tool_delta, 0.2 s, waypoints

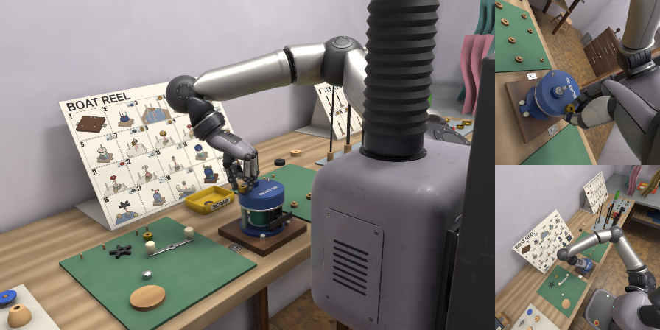R -27 319 746, 0 100 0, 94 0 -35, 7, tips 13 25 105, 13 53 106, 5 37 62, -8 34 55. Base. Camera 429, -2 35 94, 100 5 0

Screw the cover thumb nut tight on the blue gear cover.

R500500501501500533493t500506498i500494498m500500500r500500499 B500500500
